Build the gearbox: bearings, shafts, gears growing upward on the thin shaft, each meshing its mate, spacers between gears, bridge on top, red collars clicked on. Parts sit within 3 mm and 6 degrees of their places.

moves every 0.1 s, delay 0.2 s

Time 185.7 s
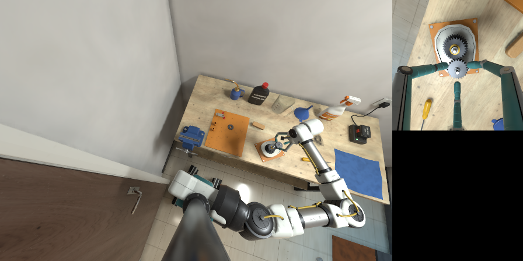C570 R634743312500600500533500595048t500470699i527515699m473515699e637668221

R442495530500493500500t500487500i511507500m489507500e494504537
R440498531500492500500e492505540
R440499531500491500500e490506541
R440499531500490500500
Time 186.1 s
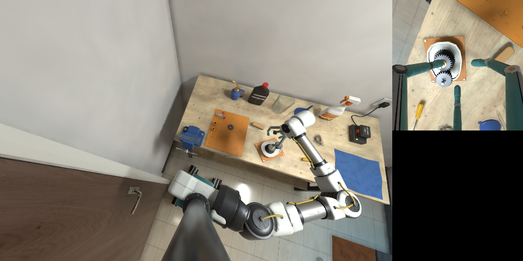C570 R617739321500600500526500597075t500456699i538521699m462522699e636669233

R440498531500490500500
R440499531500490500500
R440501530500490500500
R440504530500490500500
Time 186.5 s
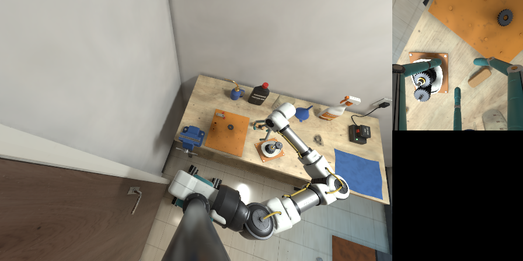C570 R598739331500600500515500599078t500454699i540522699m461523699e631672249

R441509530500490500500
R443515530501490500500e473509541
R447524528501490500500
R452533525501491500500
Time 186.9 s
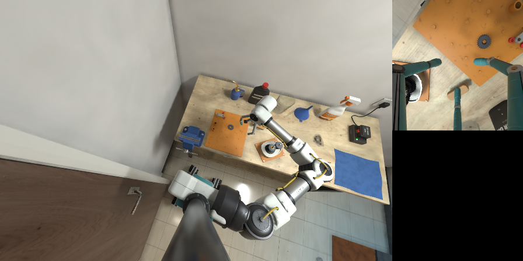C570 R578741341501600499503501600078t500454699i540522699m461523699e622675265

R461543519500492501500
R471548514500493501500
R483544507501495500500
R491534504
